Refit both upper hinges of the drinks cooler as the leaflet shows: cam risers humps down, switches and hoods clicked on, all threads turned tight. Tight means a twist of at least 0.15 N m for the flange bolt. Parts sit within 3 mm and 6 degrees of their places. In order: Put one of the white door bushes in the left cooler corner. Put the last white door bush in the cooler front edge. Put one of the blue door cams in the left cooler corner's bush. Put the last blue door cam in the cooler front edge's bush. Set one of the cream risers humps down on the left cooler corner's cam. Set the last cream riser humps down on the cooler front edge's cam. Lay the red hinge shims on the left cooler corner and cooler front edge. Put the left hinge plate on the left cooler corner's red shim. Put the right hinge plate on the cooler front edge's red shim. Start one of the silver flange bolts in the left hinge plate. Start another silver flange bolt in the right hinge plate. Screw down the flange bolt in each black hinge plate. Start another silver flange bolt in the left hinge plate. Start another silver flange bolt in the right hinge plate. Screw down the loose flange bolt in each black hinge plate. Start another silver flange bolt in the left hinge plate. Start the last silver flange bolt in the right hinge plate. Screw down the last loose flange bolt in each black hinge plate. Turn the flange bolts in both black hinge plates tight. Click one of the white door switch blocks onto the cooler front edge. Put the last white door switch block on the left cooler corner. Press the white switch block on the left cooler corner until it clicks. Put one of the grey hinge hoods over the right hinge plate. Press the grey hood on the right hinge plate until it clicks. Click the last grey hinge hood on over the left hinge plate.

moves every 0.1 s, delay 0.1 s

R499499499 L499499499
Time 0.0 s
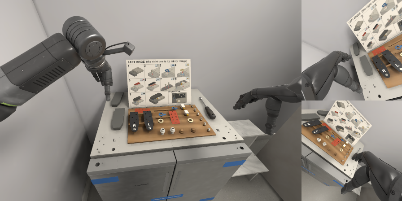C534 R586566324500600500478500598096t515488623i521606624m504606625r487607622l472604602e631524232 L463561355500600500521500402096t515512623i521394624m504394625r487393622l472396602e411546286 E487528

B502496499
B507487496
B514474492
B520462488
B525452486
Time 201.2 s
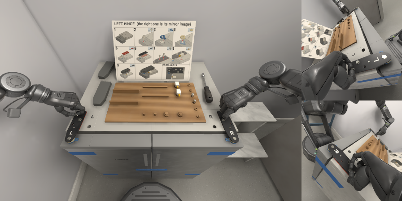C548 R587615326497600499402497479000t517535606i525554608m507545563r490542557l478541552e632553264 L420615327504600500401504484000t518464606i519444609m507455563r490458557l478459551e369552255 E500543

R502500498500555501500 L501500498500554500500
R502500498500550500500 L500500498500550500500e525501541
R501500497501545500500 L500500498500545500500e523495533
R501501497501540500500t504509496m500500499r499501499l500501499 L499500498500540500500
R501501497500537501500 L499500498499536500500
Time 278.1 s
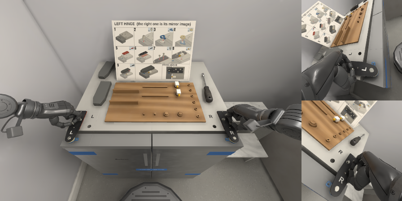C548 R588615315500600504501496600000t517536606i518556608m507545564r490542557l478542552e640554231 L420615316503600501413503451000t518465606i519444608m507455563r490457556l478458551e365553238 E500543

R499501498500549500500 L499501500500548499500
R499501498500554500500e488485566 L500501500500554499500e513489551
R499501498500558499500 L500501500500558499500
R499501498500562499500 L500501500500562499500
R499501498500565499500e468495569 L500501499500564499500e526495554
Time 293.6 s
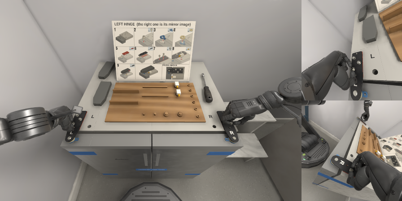C548 R587616316496600499400496498004t517533607i518561608m506543574r490540566l479539560e638550247 L418616316499600504551504414005t518468606i518439608m506456574r490460566l479461559e366552246 E500543

R498501499500440501500i500495500 L500501499499439501500i501505500e531496570
R498500499500440500500t500497499i501495500 L501500499499439501500t501502500i501505500
R498500498500439499500i501495500e474494545 L500500500499439501500t501503500i501505500e529499546
R498500498500445499500t500500499i500498499 L500501499498445500500i500503500e525498534
R500500499500472499500t501504498i501497497m500500498r500501498l500501498 L500500499499472500500t501497499i500502499m500500499l500500499
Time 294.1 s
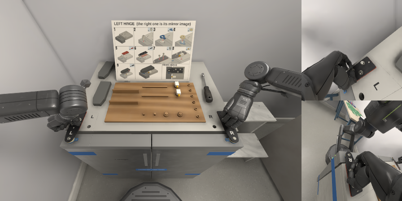C548 R586616314498600496458495409001t517533606i519555609m506543574r490540566l479539560e625547275 L419616315496600501600504509002t517468606i519446608m506456574r490459566l479461560e382551278 E500543

R501500500500505499500t501505498i501497497m500500497r500500497l501500497 L501500499499504500500t502492497i501504497m500500497r500500497l500500497
R502500499500536499500t501505498i501495497m500500497 L500500498499535500500t502489495i502507495l501500497
R502500500500554499500i501494497m500500497r500500497l501500497e522504465 L498501499499553500500m500500497e478493469
R502500499500563499500t501505498m500500497r500500497 L498500499499562499500t500490496i501509495m500500497r500500497l501499498
R502500499500564500500t501506498i501493497m500500497l500500498 L498500500499563499500t500491496m500500497l500500498
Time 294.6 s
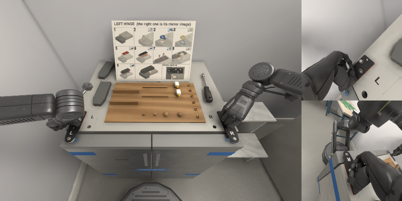C549 R586616315497600497417496445000t517535605i519556608m506544570r490540562l479539556e631549265 L419616315496600502590504456000t519465606i521445608m507456570r491460563l479461556e375548269 E500543

R502500499500563500500m500500497r500501497l500501498 L498500500500563500500m500500497r500500497l500500498
R502500499500561500500t502507498i501492496m500500497 L498500500500561500500m500500497r499500497l500500498
R502500499501555500500 L498500499500555500500
R502500498501550500500t503508497i502491495m500500497r500501498l500501498 L498500499500549500500m500500497r500499497l500499498
R501501498501546500500 L499501499500545500500
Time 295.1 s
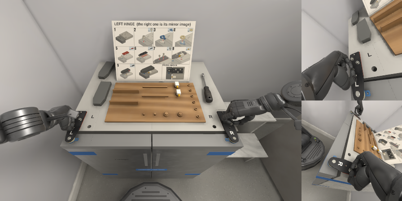C548 R588616316497600501408497538000t517536606i519556608m507544566r490541559l479541553e639553239 L419616316499600503513503401000t519465606i519445608m507456566r490459559l479460553e365553237 E500543

R501501498500543500500 L499501500500542499500
R500501497500539500500i500490494m500501498r499501498l500501498 L498501500501539499500i501510494m500499498r499499499l500499498
R500501497500538500500 L498501500501538499500
R500501497501538500500 L498501500501537499500
R500501498501538500500 L498501500500537499500t499492496r500499499
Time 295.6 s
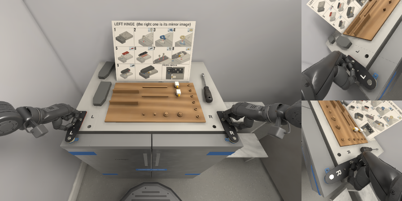C548 R588616316499600502447497585000t518536606i518556608m507544563r490542556l478542551e640554229 L419616316501600503453503412000t519465606i518444608m507455563r490458557l478459551e364554230 E500543

R499501498501538501500 L498501500500537499500
R499501498500539501500 L499501501500538500500
R499501498500542500500 L499501501500542500500e502494530
R499501498501546500500 L499501501500546499500
R499501498501550500500e494493550 L499501500500550499500e508489546
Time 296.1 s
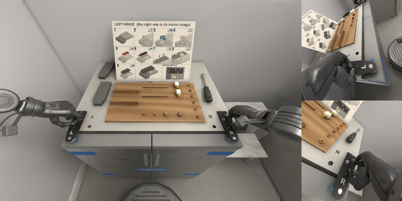C548 R589616316501600503520497598000t518536606i518556608m507545563r490542556l478542551e640554236 L420616317503600501405503468000t518464606i518444609m507455563r490457556l478459551e365552242 E500543

R499501498501556500500 L499501500500556499500
R498501498500561500500e476490578 L500501500500561500500
R498501498500565499500 L500501500500564499500
R498501499500564499500e468496565 L500500500499564499500e527494554
R497501499500565499500e467493555 L500500499499565499500
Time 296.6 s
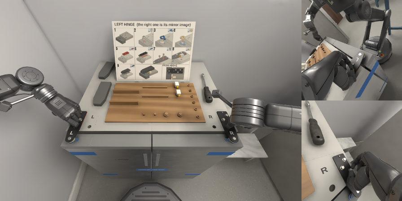C548 R589616314504600501594496533000t518535606i519555608m507545563r490542556l478542551e629550269 L420616316503600497424504565000t517465606i518444609m507455563r490457556l478459551e375549268 E500543

R498500499500556499500e473485539 L500500499500556500500e526490539
R499500500501533499500 L500500500500532500500i502511493
R499500500
L500500500500501499500
hold
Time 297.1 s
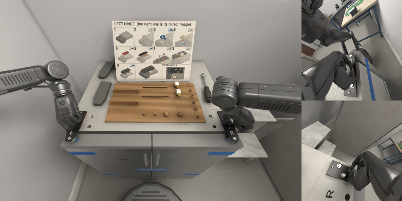C548 R588616314505600499598495482000t517535606i519556608m507545563r490542556l478542551e622546279 L420616315501600496466504594000t517465606i519444608m507455563r490457556l478459551e382546278 E500543

Rt501507497i502492495r500501500 Lt500494497i502510494
R500499500t501503499i501496498e498495501 L500499500t500497499i501504498
R500499500500499501500t500499500i499500500r500499500e499492500 L500498500500498500500t500501500i500499500
R500498501500481501500i499501500r500499500e504488493 L500498501500481500500
R501499500500459500500t500498500i500502500 L500498501500459500500t500502500i500498500
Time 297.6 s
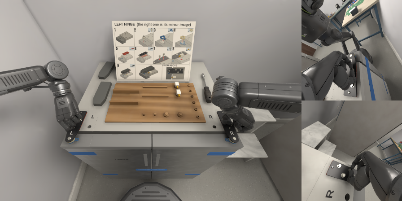C549 R588615314504600499599496490000t517535606i518556608m507545563r490542556l478542551e622544278 L420616315501600496458505591001t517465606i519443609m507455563r490457556l478459551e381546277 E500543

R501498499500444500500t500497500i500503500 L499498501500444500500t500503500i500498500e475505461
R501498498501441500500t500495501i500504500 L499498500501440500500t500504500i499497499
R501499500501440501500t500498500i499504500m500500501r500500501l500500501 L499498500501440500500t500502500i499497499
R501500500500439501500i499504499m500499506r500499502l500498504 L499499500500440500500i499497499e478507446
R501499501500443500500t500501500m500499508r500499506l501497504 L500499500500444499500m500501503r500501502l500501502
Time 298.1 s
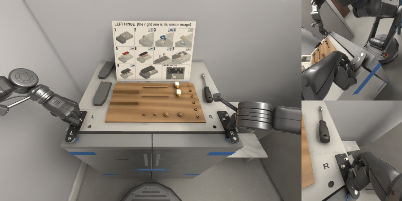C548 R588616315502600502561497579007t517531606i518561608m507544564r490542557l478541552e636547252 L420616316503600499401503513007t517469606i518439608m507455563r490457556l478459551e369549254 E500543

R500499501501447500500i500501500m500499508r500499505l500499504 L500499500501447499500m500501507r500501504l500501503
R501500501501451501500m500500506l500500502 L499499499501451500500m500502507r500503505l501502506
R501500501501455501500m500500502r500500502l500500502 L499499500500456500500m500500506r500501506l500500504
R501499501501459501500m500500502r500500502 L500499500500460500500m500500505r500500504l500500502
R501499502500461501500r500500502l501500502 L500500500500461500500r500499503l500500502
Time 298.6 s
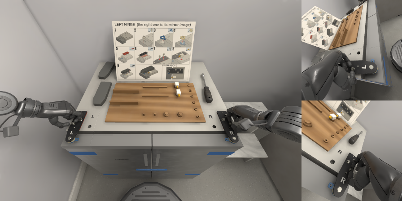C548 R588616315500600503483497598006t517532606i518563608m507543573r490541563l478540556e640555228 L419616317503600502423504436007t517468606i518437608m507457572r490460563l478460556e365554234 E500543

R501499502500462501500r500500502 L500500500500461500500r500500502
R500499502500462501500r500500502l501500502 L499500500500462500500r500500502
R499500502501462500500r500500502 L499500500500462500500l500500502
R499500502501461500500 L499500500500461500500r500500501
R499500501500460500500l500500501 L499499500500460500500l501500501
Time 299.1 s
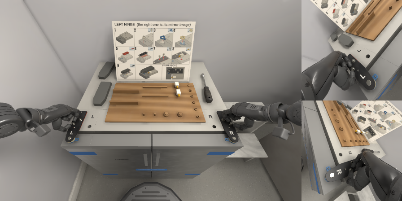C548 R588615316498600503431496572006t517532606i518563608m507543574r490540565l479539559e640555229 L419616316501600503472504404007t517468606i518437608m507457574r490459565l478460558e364555229 E500543

R498499501500458501500 L499499501500458500500
R498499500500453501500 L499500501500453500500l501501501
R498500500500448501500t500502500i500497500 L500501500500447501500t500498501i500502500
R498501500500444500500t500505500i500495500 L500501500500443501500t501496501i501505500
R498501500500441500500i500495500 L500501500500441501500e525492575
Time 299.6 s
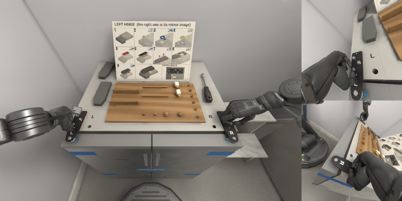C548 R587616316496600499401496490003t517533606i518560608m507543574r490541566l479539559e636550252 L418616316498600504559504419004t517467606i518439608m507457574r490460566l479461560e368552252 E500543

R498501499500440500500i501494500 L500501500499440501500t500497500i500505500
R498500499500439500500t500497500i501494500e474496553 L500500499499439501500t500502500i500505500
R498500499500440499500i501494500 L501500499499439501500i501505500e529502547
R499500498500443499500t500500499i500498498 L500500499499443501500i501505500e526498536
R500500498500469499500t501505498i501495496m500500498r500500498l500500498 L501500499499468500500t501498499i500501499l500500499
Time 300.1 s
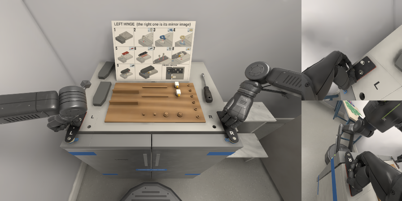C548 R586616315498600496457495410001t517533606i519555609m507543574r490541566l479539559e625548275 L419616315495600501600504507002t517468606i519446608m507457574r490460566l479461560e382551278 E500543

R501500500500502499500t501509496i502493494m500500497r500500497l501500497 L500500499499501500500t501494497i500503497m500500498r500500498l500500498
R502500500500534499500t501507497m500500497 L500500499499533499500t502490496i501506495m500500497r500500497l501500497
R502500500500552499500t501508497i501491495m500500497r500500497l501501498e521504467 L498500499499552500500t502491496i502508495m500500497e480493471
R503500500500561499500t502508497m500500497r500500497l500500498 L498500500499561500500t501491496i502509495m500500497r500500497l501499497
R503500499500564499500i501490495m500500497l500500498 L498500500499563500500m500500497r500500497
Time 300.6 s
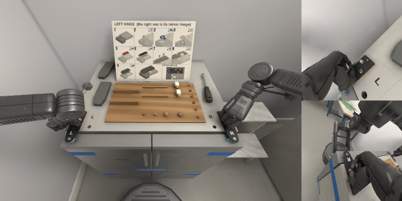C548 R586616315497600497425496434000t516535605i519555608m507543570r490541562l479540556e628548269 L419616315496600502594505467000t518466606i519445608m507457571r490460563l479461557e378549274 E500543

R502500499500563500500i502490494m500500497r500500497l500500498 L499500500500563499500m500500497l500500498
R502501499500561500500 L499500500500560500500i501509495m500500497r500500497l500500498
R502501498501556500500m500500497r500501497l500501498 L499500500500556500500
R502501498501550500500 L499500500500550500500m500500497r500499497l500499498
R502501498500546501500 L500500500500547499500
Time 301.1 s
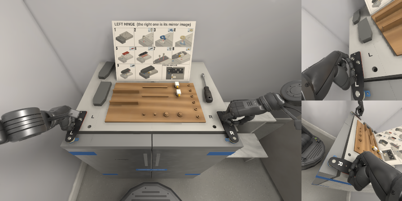C548 R588616316497600501407497537000t516535606i519555608m507543565r490541558l478541553e639553239 L419616316499600503514503401000t519465606i521445608m507457566r490460559l479460553e365553237 E500543

R502501497500543501500m500501498r500501498l500501498 L500500500500542499500
R501501497500540500500 L500500499501539499500i500510494m500499498r499499498l500499498
R501501497500537500500 L500500499501537499500
R500501497501537500500m500501499r499501499 L500500499500537499500
R500501497501537500500 L500501499500537499500m500499499r500498499l500499499
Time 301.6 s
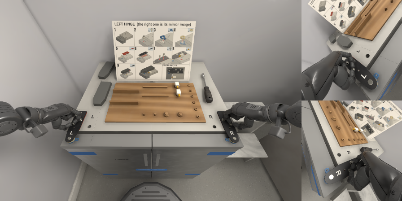C548 R588616316498600503452497587000t517535606i519555608m507544563r490542556l478542551e640554228 L419616316502600503448503414000t516464606i526447608m507456563r490458556l478459551e365554230 E500543

R500501497500538500500 L500501500500537499500
R499501497500538500500 L500501500500538499500
R499501497500542500500 L500501500500542500500t504493497i495509494
R499501497501545500500 L500500500500545499500e504492537
R499501497501549500500e495494548 L500500501500549499500
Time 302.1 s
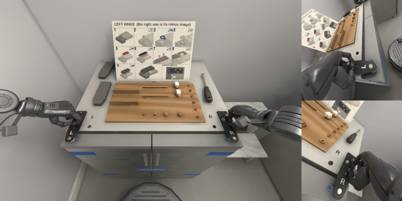C548 R589616316501600503519497598000t517535606i519555608m507545562r490542556l478542551e640554235 L420616316503600500405503468000t517464606i521444609m507455563r490457556l478458550e365552242 E500543

R498501497501555500500 L499501502500555499500e513489552
R498501498500561500500 L499501501500561499500
R498501498500565499500e471492577 L499501501500564499500e523492559
R497500498500564499500 L500501501500564499500
R497501499500565499500e467493556 L500500500500565500500e529494550
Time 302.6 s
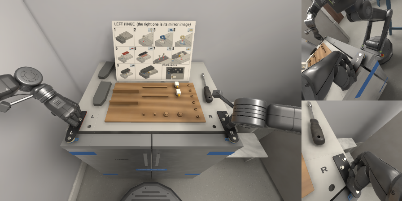C548 R589615314503600501594496535000t517535606i519555608m507545562r490543556l478542551e630550268 L420616315503600497423504564000t519465606i519444608m507455563r490457556l478458550e375548268 E500543

R497500499500557499500e471486541 L500500500500557499500e526490540
R498500500500535499500 L500500501499534499500
hold
R499500500501503500500 L500500501500502500500
hold
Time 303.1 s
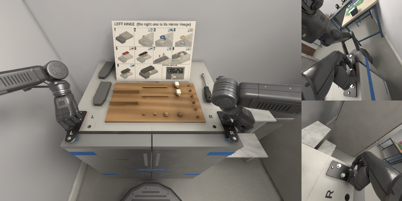C548 R588616314505600499598495482000t517535606i519555608m507545562r490543556l478542551e622547279 L420616315501600496466504594000t519465606i519445608m507455563r490457556l478458550e382546278 E500543

hold
R499499500i502492495e499494501 L500499501t500493497i502509494
R500498500500496500500t501504498i501496498e499490500 L500498501500496499500t500497499i501504498
R500498501500477500500t500499500i499500500e506487491 L500498501500477499500t500501500i499500500
R501498501500455501500i499501500 L500498502500455500500i499499500
